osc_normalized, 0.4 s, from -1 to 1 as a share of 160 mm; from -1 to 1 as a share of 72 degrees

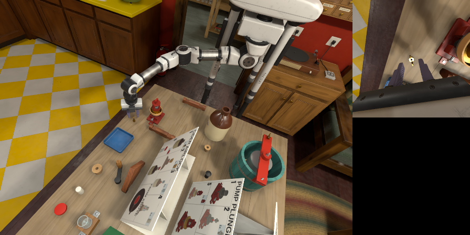R 662 -505 814, 0 0 -100, -53 85 0, 38. Base. Camera 1208 -119 1613, -62 -14 -77, -35 93 11

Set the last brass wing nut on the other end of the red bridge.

[0.015, -0.001, -0.237, -0.001, -0.001, 0.017, 0.50, 0.000, 0.000, 0.000]
